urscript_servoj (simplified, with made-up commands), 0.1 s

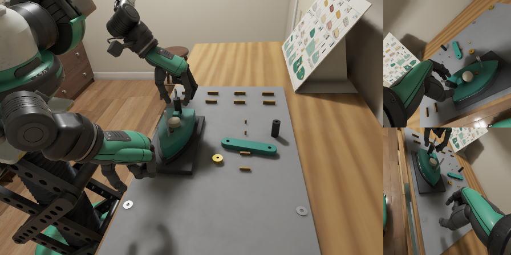R joints 108 82 -99 128 93 -52 -2, 426 -202 93, -1 0 -100, 67 74 0, 25, tips 15 19 125, 15 75 126, 6 43 74, -10 40 66, -21 39 59. L joints 131 37 -118 128 67 -69 96, 446 60 108, 1 0 -100, -100 0 -1, 32, tips 15 -23 125, 24 -71 126, 6 -70 125, -10 -40 61, -21 -40 57. Torso joints 228. Base. Camera 615 -492 442, -19 78 -60, 98 18 -9
right: servoj([1.8770, 1.4318, -1.7325, 2.2411, 1.6157, -0.9137, -0.0336])
right: rq_move(188)
right: set_thumb([0.015, 0.019, 0.125])
right: set_index([0.015, 0.075, 0.126])
right: set_middle([0.006, 0.043, 0.074])
right: set_ring([-0.010, 0.040, 0.066])
right: set_little([-0.021, 0.039, 0.059])
left: servoj([2.2851, 0.6538, -2.0555, 2.2407, 1.1685, -1.2045, 1.6746])
left: rq_move(169)
left: set_thumb([0.015, -0.023, 0.125])
left: set_index([0.024, -0.071, 0.126])
left: set_middle([0.006, -0.070, 0.125])
left: set_ring([-0.010, -0.040, 0.061])
left: set_little([-0.021, -0.040, 0.057])
set_torso([0.228])
set_base([0.000, 0.000, 0.0000])

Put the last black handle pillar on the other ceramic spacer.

right: set_index([0.015, 0.074, 0.125])
right: set_middle([0.006, 0.044, 0.074])
right: set_ring([-0.010, 0.041, 0.065])
left: rq_move(168)
left: set_thumb([0.015, -0.022, 0.125])
left: set_middle([0.006, -0.071, 0.125])
left: set_ring([-0.010, -0.039, 0.064])
left: set_little([-0.021, -0.040, 0.058])
set_base([0.000, 0.000, 0.0001])
